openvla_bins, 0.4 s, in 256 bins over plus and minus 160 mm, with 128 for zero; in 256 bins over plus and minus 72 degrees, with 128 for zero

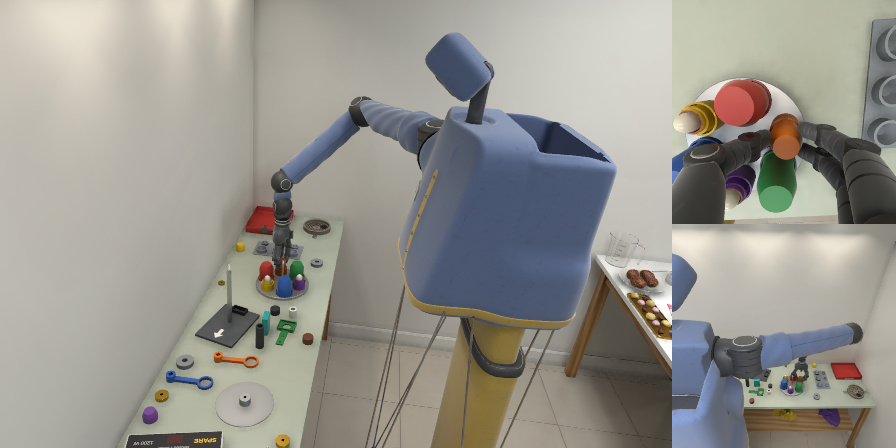R -235 158 2124, -8 89 46, 22 -43 88, 31, tips 0 -27 175, 15 26 177, -15 27 177. Base. Camera 1979, 8 -89 -46

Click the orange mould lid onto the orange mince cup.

128 121 125 128 128 128 27 128 128 128 128 128 128 128 128 128 128 128 128
